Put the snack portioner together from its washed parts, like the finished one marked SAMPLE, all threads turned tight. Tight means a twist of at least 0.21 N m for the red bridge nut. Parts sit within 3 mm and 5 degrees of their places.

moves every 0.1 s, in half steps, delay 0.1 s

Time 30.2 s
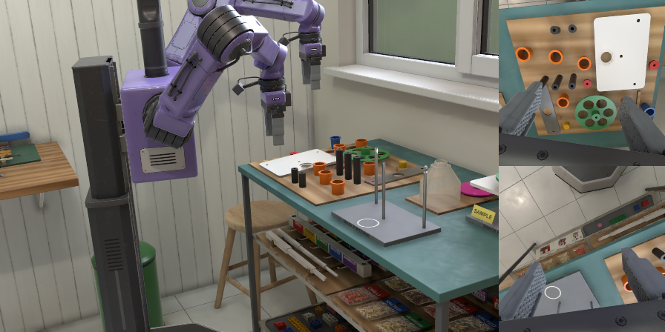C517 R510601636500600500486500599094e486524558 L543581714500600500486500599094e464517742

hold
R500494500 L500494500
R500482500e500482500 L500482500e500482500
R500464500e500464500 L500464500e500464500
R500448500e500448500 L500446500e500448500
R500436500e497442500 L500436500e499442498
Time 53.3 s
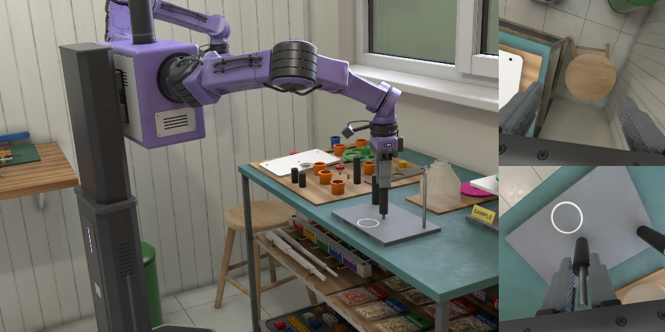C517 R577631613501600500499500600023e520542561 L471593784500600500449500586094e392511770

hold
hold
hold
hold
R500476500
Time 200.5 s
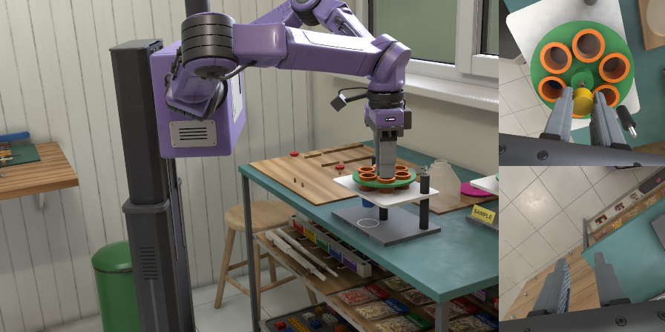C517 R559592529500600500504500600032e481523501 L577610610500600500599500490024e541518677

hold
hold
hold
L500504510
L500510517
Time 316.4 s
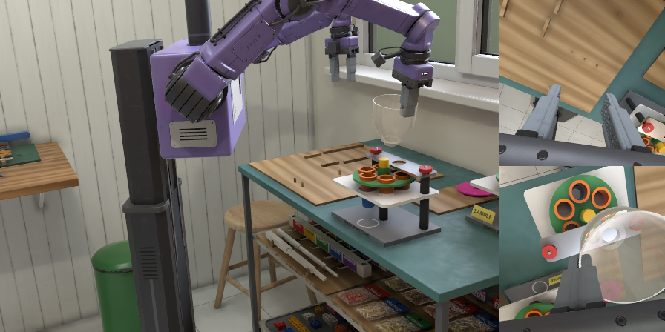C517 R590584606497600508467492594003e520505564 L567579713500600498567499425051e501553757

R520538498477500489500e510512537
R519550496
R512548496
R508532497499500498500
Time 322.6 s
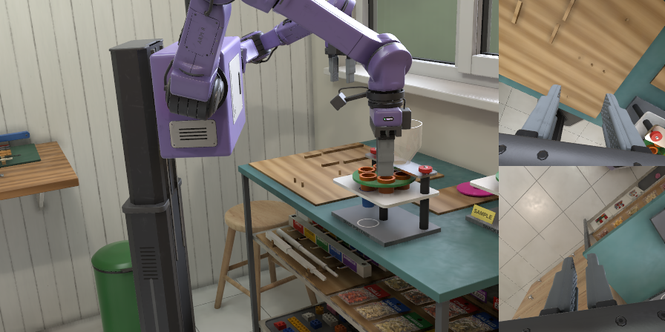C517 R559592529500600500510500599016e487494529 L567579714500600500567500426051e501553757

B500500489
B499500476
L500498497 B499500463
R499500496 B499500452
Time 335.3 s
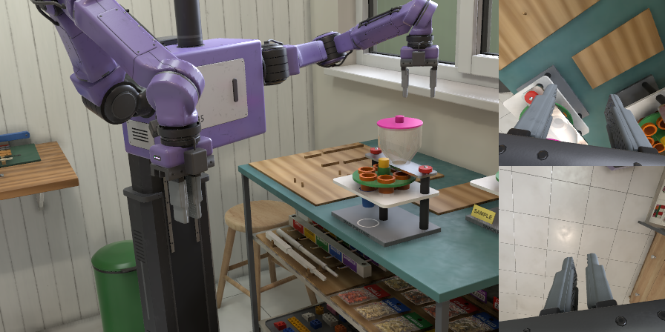C517 R468592486500600500572500569016e413495533 L610582654500600500595500467060e557553715

hold
hold
hold
hold
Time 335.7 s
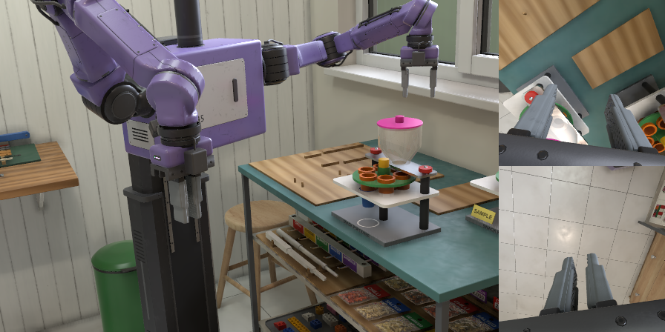C517 R468592486500600500572500569016e413495533 L610582654500600500595500467060e557553715

done
